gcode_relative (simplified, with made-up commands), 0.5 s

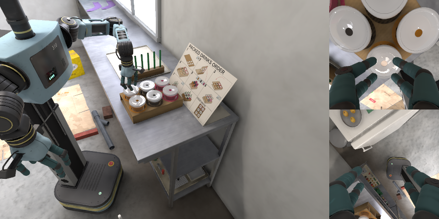R 308 -413 1188, 0 0 -100, -100 -9 0, 84, tips 18 -50 132, 19 50 131, -19 50 131, -19 -50 131. L 370 188 1027, 0 0 -100, -17 -99 0, 29, tips 18 24 130, 19 -22 130, -19 -22 130, -19 22 130. Base. Camera 673 -648 1698, -9 71 -70, 99 14 1

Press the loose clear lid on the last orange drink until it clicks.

T2 G91 G1 X0.0 Y-0.5 Z-18.4 A0.0 B0.0 C0.0 S33.7
T2 M100 (thumb) 0.0 5.6 1.6
T2 M100 (index) 0.0 -8.5 2.6
T2 M100 (middle) 0.0 -8.0 2.6
T2 M100 (ring) 0.0 7.8 2.3
